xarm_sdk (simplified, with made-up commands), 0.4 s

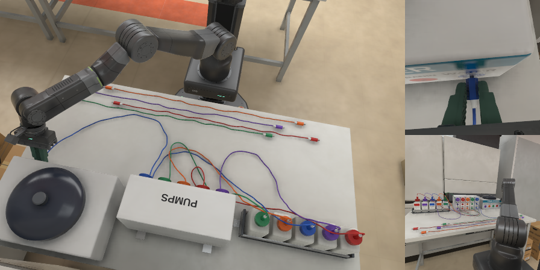R 707 -498 55, 48 1 -88, 1 -100 0, 14. Base. Camera 967 62 972, -46 -4 -89, -20 98 6
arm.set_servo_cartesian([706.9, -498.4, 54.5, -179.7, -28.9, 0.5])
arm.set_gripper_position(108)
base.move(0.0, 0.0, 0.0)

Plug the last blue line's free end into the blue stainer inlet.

arm.set_servo_cartesian([718.6, -498.2, 54.7, -180.2, -29.9, 0.8])
arm.set_gripper_position(0)
